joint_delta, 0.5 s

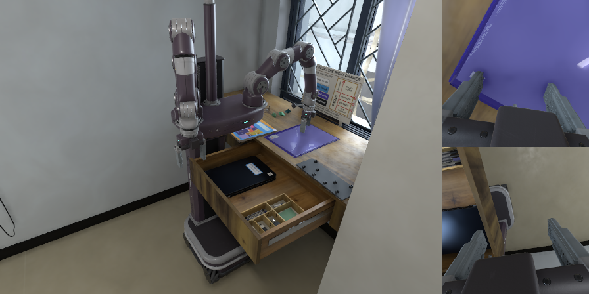R joints 24 -4 29 135 0 19 -24, 254 -276 1066, 1 -1 -100, 0 -100 1, 94. L joints 87 51 17 95 1 17 -60, 84 585 899, 0 0 -100, 45 -89 0, 94. Torso joints 822. Base. Camera 1085 -637 1696, -72 44 -54, 52 85 -1

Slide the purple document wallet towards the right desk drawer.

R499499499500501501500500 L465421580640494362402501 B500500500
